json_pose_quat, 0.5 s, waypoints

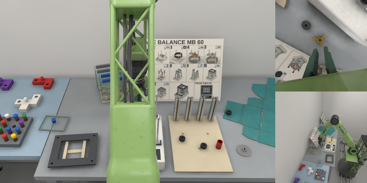R 707 -13 44, 0 0 -100, -74 67 0, 18. Base. Camera -127 -14 814, 77 0 -64, -1 -100 -1
{"arm": {"position": [0.707, -0.013, 0.044], "rotation": [0.001, 0.407, -0.913, -0.002], "gripper": 0.018}, "base": [0.000, 0.000, 0.000]}

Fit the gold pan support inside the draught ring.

{"arm": {"position": [0.707, -0.012, 0.000], "rotation": [0.000, 0.407, -0.913, -0.001]}}
